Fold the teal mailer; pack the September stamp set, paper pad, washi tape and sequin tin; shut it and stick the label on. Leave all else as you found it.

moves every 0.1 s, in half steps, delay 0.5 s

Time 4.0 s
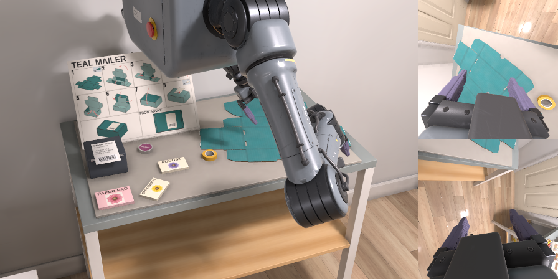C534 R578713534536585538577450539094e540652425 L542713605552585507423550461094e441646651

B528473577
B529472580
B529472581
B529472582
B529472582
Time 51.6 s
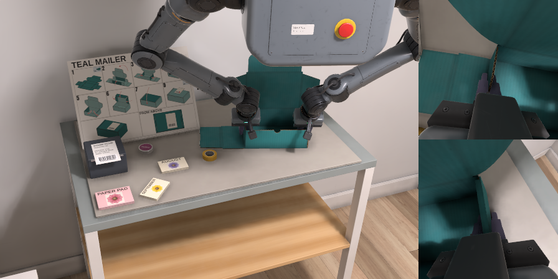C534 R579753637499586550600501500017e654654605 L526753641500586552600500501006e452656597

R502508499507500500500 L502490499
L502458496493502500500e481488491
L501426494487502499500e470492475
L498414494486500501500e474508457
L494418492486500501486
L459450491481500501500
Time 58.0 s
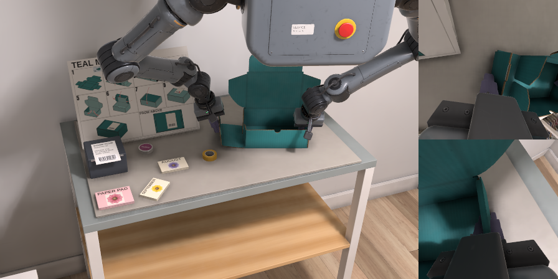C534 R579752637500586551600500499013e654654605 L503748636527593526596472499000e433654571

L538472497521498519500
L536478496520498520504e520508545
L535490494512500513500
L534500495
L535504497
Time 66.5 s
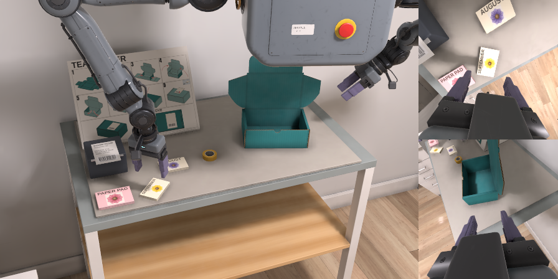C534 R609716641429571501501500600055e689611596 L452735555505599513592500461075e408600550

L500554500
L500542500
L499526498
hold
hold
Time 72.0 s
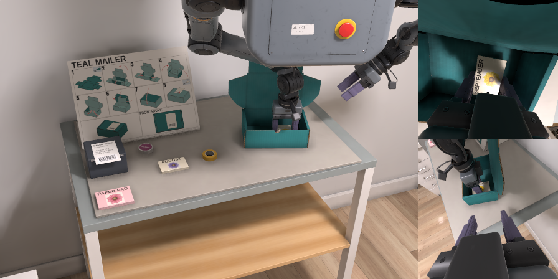C534 R609716641429571501501500600055e689611596 L561753634500599514600500499057e492654615

hold
hold
hold
hold
hold
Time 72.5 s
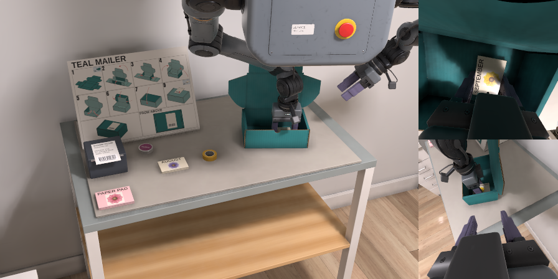C534 R609716641429571501501500600055e689611596 L561755634500599514600500499057e493655614

L500448500
L499396498e478472524
L489380498500504500500e474466529
L473394487500508500500e466458532
L440432465501514502500e442444532
L408470448500522503504e413452516
L394492439498526501500e393474489
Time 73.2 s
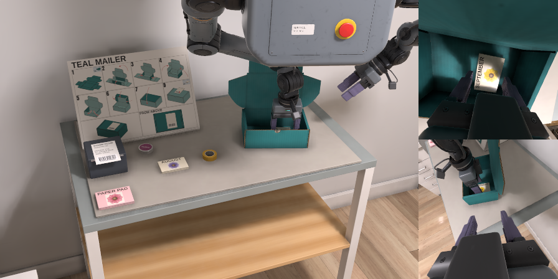C534 R609716641429571501501500600055e689611596 L561747633501599514600499499068e491654614

L393500434498526501500e387484471
L396502435498526501500e389484459
L397502436498526501500e386480449
L395502437500526500500e384472436
L395502437500526500506e383464424
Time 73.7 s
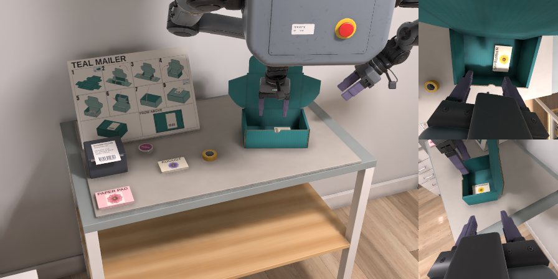C534 R609716641429571501501500600055e689611596 L546728625502599514599500485068e476642622

L397502436500526500500e385456410
L397500436499526498500
L395500437499526498500
L395502437500526500500
L397502436500526500500
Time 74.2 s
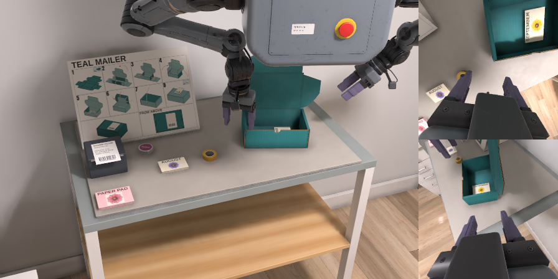C534 R609716641429571501501500600055e689611596 L517728608505599513592500461078e445636609

L398500438500528500506
L397500439500528500500
L395502437500526500500
L395502437502526499500
L395500437502528499500
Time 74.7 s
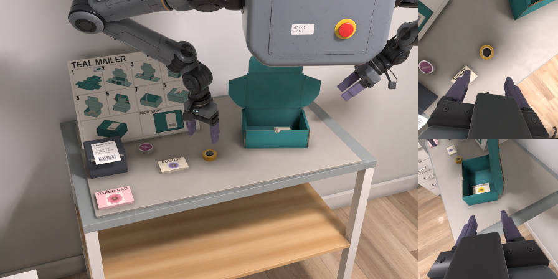C534 R609716641429571501501500600055e689611596 L491728592508599511582500442078e417621579

L395500437500528500500e504442428
L395502437500526500508
L397502439500526500500
L397502436500526500500
L395502437501526502500
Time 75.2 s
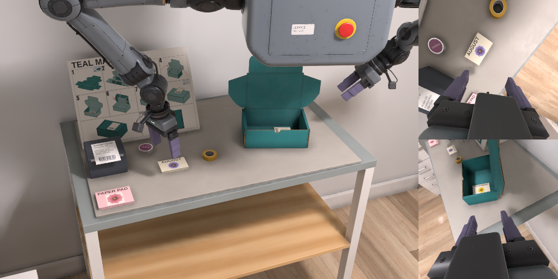C534 R609716641429571501501500600055e689611596 L459729573511599509563500422084e408601549

L402508440500524500500
L433524459500516500500
L470536482500508500500
L494526495498504501500
hold
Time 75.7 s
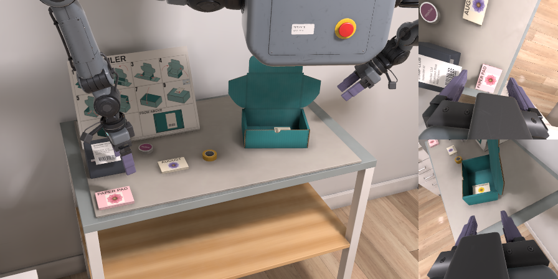C534 R609716641429571501501500600055e689611596 L430729556513599506541500409092e410588535

hold
L500502500
hold
L504502502
L520510508e497512520
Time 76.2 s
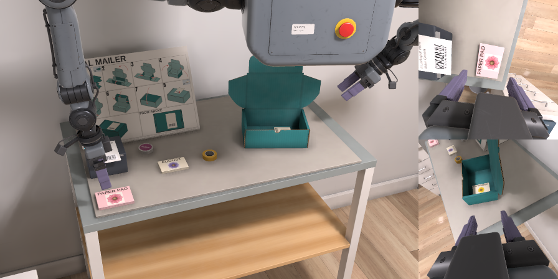C534 R609716641429571501501500600055e689611596 L418735549514599504530500405092e410590538

L537526513
L530544508
L510556503
L500562500
L500560500
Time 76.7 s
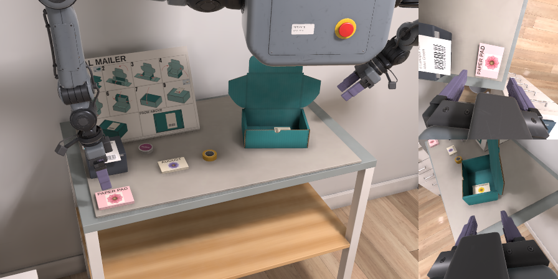C534 R609716641429571501501500600055e689611596 L419735549513599504530500405092e409590538

L500550500
L499536498
L500518500e503516500
Le501506494
L498500497500500500460
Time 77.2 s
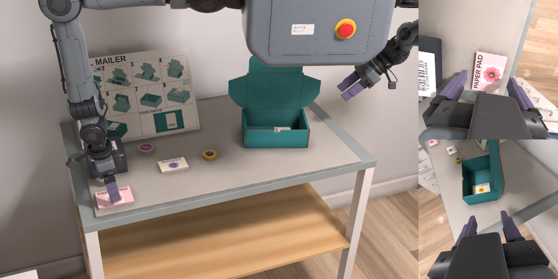C534 R609716641429571501501500600055e689611596 L423749551513599504530500405092e408603549

L501500504502500499460
L500500500500500500460
hold
L500500500500500500460
L501500502500500500490
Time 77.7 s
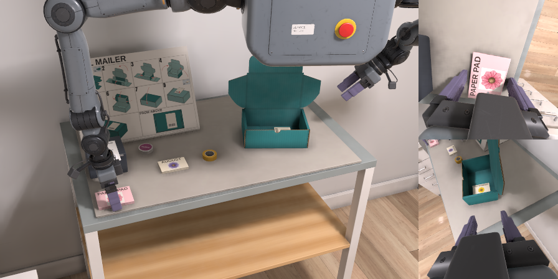C534 R609716641429571501501500600055e689611596 L423755550513599504531500405092e409611553

L500496500500500500490
L500476500500500500490
L500454500
L499444498
L500448500
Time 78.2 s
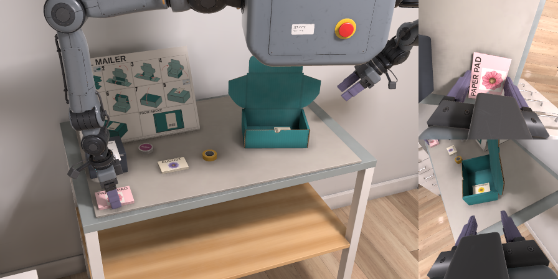C534 R609716641429571501501500600055e689611596 L423755550513599504531500405074e409611553

L501468502
hold
hold
hold
hold
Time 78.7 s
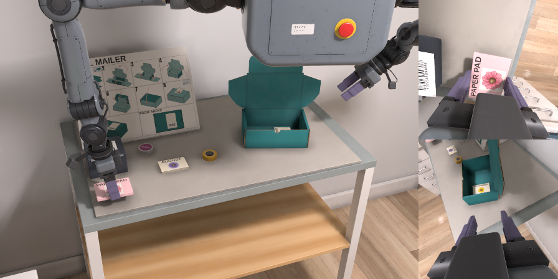C534 R609716641429571501501500600055e689611596 L423746550513599504531500405074e408602549

hold
L505450504500498500500
L518408511500494500500
L548426532500486500500
L586470554502480499500
L606492564500476500500
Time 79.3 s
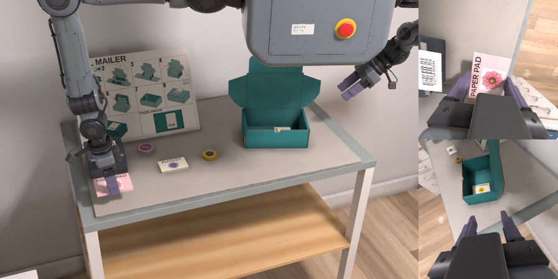C534 R609716641429571501501500600055e689611596 L424743550513599504531500405074e408598547

L604498565500474500500
L601500565499474498500
L603500564499474498500
L603500564500474500500
L603500564500472500500
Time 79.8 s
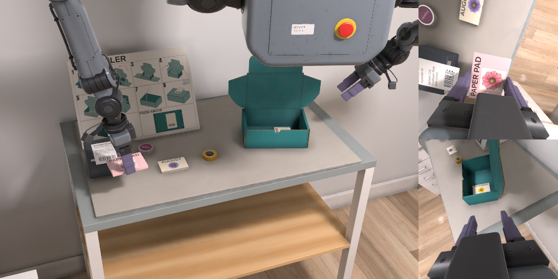C534 R609716641429571501501500600055e689611596 L437729559512599506542500409074e409587541

L603500564500472500500
L601500565500474500500e522584585
L603500564500474500500
L601498565500474500500
L602500562500474500500
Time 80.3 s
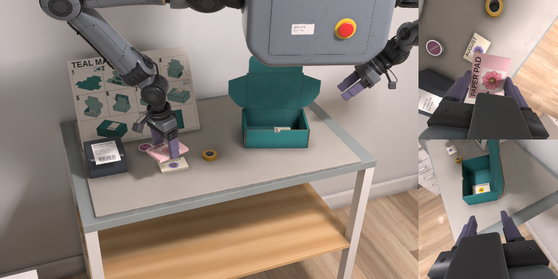C534 R609716641429571501501500600055e689611596 L466729576511599508564500423074e408601551

L600500563500472500500
L603500564500472500500e595572611
L601500565500472500500e608560605
L600500563498472501500e613552591
L601500560498474501500e618542578
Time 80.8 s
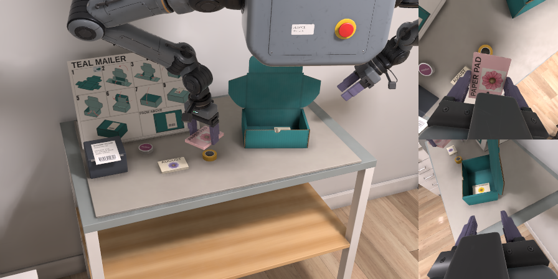C534 R609716641429571501501500600055e689611596 L494729594509599511581500441074e416624574

L602500562500474500500e619518579
L603500564500472500500e618508570
L601498565500472500500e616514547
L602500562500474500500
L599510559502474499500
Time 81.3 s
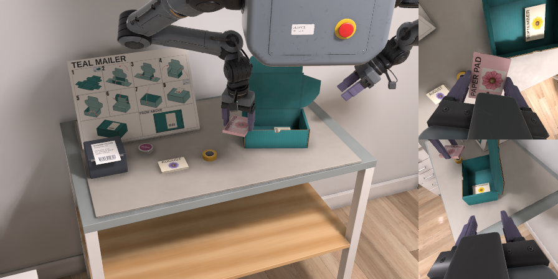C534 R609716641429571501501500600055e689611596 L522729611505599513593500464074e442643602

L592524555502476499500
L559560534500484500500
L523594515e535522484
L502588503
L498560501
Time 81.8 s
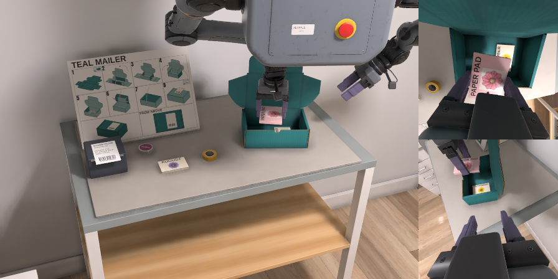C534 R609716641429571501501500600055e689611596 L551730628502599513599500488074e475648617

L497538500502500499500
L496526498
L497514500
L498504501500500500511
hold
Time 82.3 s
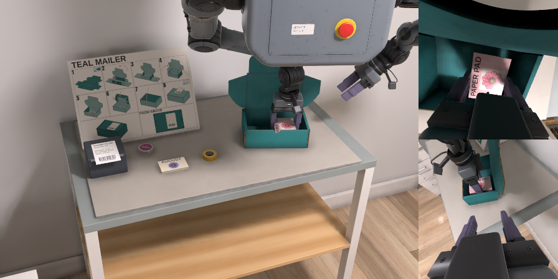C534 R609716641429571501501500600055e689611596 L562747635500599513600500499074e492652616

hold
hold
hold
hold
hold
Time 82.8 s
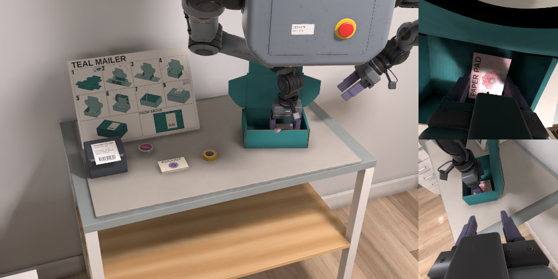C534 R609716641429571501501500600055e689611596 L561752635500599514600500499074e492654614

hold
L502450499
L498400497e479474522
L481388494e469468525
L460404479500500500495e456462524
L431444459e436450527
L405480448e417450518
L392500440e404472493
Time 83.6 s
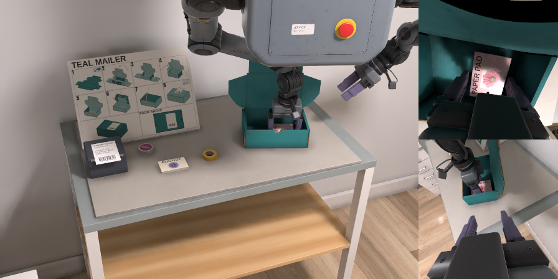C534 R609716641429571501501500600055e689611596 L561748634500599513600500499085e491653615

L393502437e397488471
L393502437498500501493e395492457
L394502439e396488449
L395504440e394482439
L397504439500500500492e393474427
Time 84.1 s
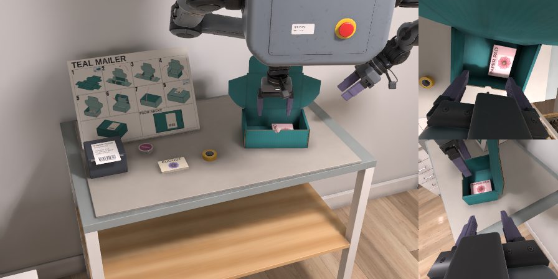C534 R609716641429571501501500600055e689611596 L547728627501599514600499498085e476642621

L397506439e392464415
L402510443
L431524463
L465536486
L488526501
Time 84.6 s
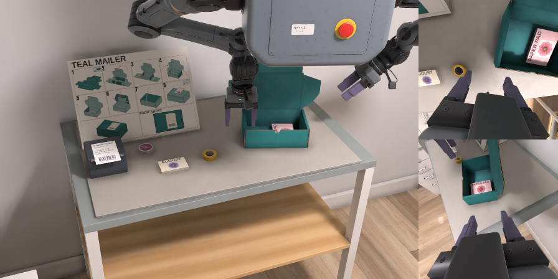C534 R609716641429571501501500600055e689611596 L518728610500599514600500498073e446638609

hold
hold
hold
L497518520
L493536535
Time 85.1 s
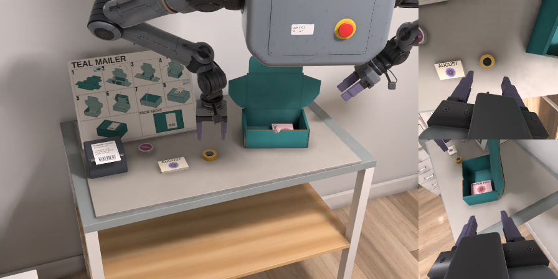C534 R609716641429571501501500600055e689611596 L497734599500599514600500499065e426631590

L496548528
L499554513e513518508
L500558503e519522509
L501556502e518524504
L499546498e514520502
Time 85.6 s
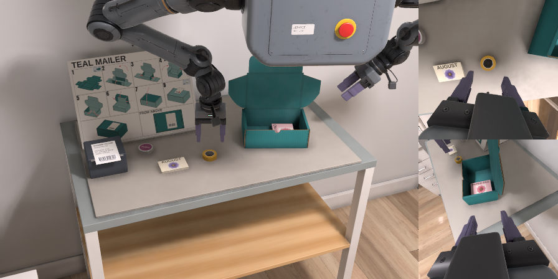C534 R609716641429571501501500600055e689611596 L496736600500599514600500499065e426632590

L499532498
L500516500
hold
hold
L500500500500500500460
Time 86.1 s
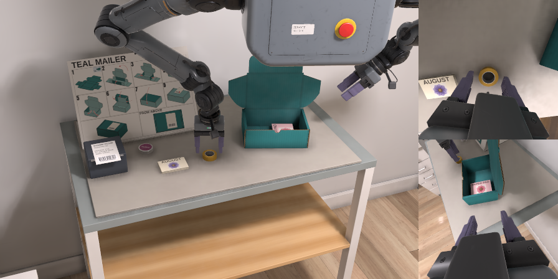C534 R609716641429571501501500600055e689611596 L495751605500599514600500499065e430637592

L500500500500500500460
L500500500500500500460
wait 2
L500500500500500500460
L500500500500500500490
L500500500500500500490
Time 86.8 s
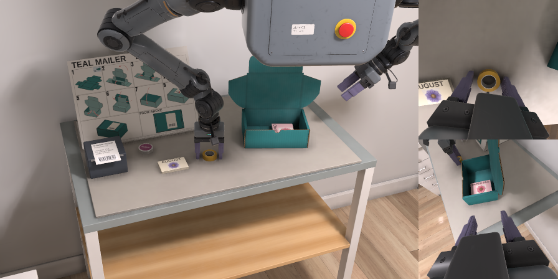C534 R609716641429571501501500600055e689611596 L495756604500599514600500498065e432639592

L500486500500500500490
L500464500
L498450501
L498446501
L500458500
L500480500
